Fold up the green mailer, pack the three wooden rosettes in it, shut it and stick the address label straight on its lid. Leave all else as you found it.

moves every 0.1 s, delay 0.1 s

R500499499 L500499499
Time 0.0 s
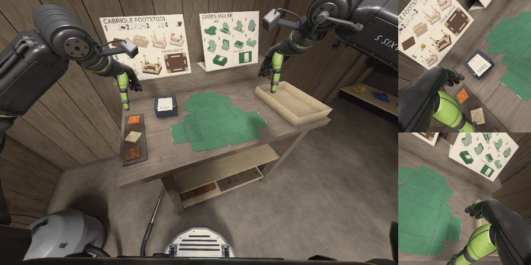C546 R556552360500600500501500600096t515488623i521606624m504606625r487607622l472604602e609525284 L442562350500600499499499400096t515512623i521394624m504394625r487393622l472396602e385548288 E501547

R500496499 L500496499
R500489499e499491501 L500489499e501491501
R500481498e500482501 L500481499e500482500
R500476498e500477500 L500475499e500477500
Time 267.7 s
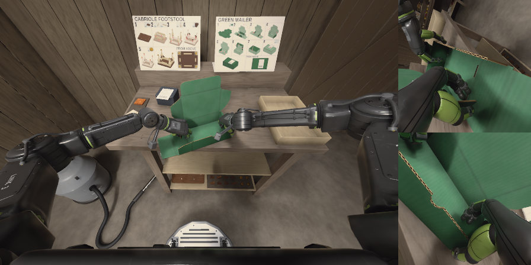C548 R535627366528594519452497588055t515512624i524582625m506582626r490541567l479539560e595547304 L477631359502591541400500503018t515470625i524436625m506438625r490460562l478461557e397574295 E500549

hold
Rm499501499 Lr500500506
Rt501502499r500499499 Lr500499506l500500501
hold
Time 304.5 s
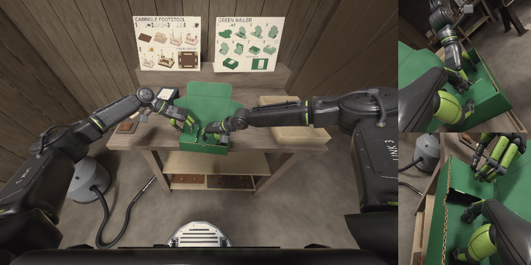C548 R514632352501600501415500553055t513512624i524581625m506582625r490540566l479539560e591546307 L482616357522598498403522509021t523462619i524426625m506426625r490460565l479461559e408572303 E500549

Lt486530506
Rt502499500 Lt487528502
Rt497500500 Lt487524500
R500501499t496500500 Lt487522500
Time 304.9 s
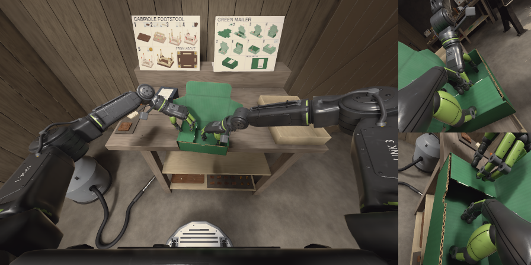C548 R514632352501600501415501553056t519512624i524582625m506582625r490540566l479539560e590546306 L482613356523597497403524508040t519481624i523426626m506426625r490460566l479461560e406572302 E500549

Rt495500500 Lt487512499
Lt493497500
Rt496501500 Lt496490500
Lt499485501
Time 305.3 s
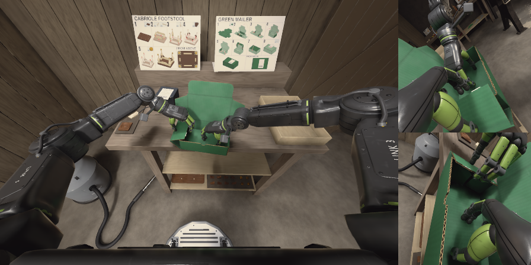C548 R514632351501600500415501553057t516510624i523582625m506582625r490540566l479539560e591545305 L482616356523597498403523508061t508502624i523426626m506426625r490460566l479461560e406573301 E500549

L501502498t502482500
Rt498502500 Lt504480500
Lt506479499
L503503498t507494500i500503499m500502499
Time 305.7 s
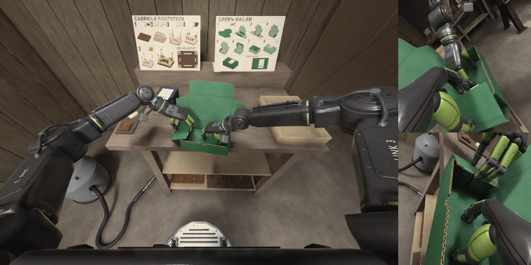C548 R514632351501600501415501553057t513510624i523582625m506582625r490540566l479539560e591545305 L481615357523597498403523508052t507493624i523426626m506425626r490460566l479461560e406573301 E500549

Rt501503500 Lt508480499i499512498m500512497r500500498l500500498
Lt509464494i498520495m499520494r500500497l501500497
Rt502503500i501501501 Lt509454489i498522493m499521492r500500497
Li498517494r500500497l501499497
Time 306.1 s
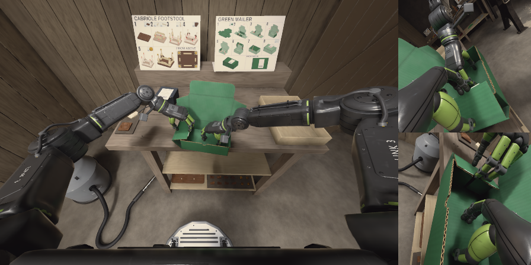C548 R514632351501600500415501553057t513511624i524582625m506582625r490540566l479539560e591545305 L481615357523597499403523509047t509493624i523432625m507428625r490460564l479461557e406573301 E500549

Rt502503500 Lt509458491i499515495m499518493r500500497
R500502498t501500500i500501500 L501505497t509456490i498516495m499519492r500500497l500500498
R500505498t501499500 L499505497t509455489i498517494m499520492r500500497l500500498
R500508498 L498505497t509454489l500500498
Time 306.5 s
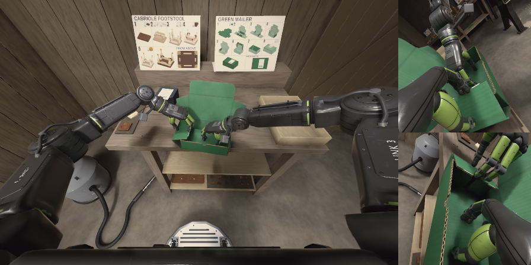C548 R514632352500600501415500553055t514512624i524581626m506583625r490540566l479539560e591546305 L481615357523597499403523509047t509492624i523432625m507428625r490460560l479460554e406573301 E500549

R501510498t501499500 L497505498r500499497l500499498
R501512498i500503500 L497506498
L496506498
Ri500504500 L496505498499500504500r499499499l500499499
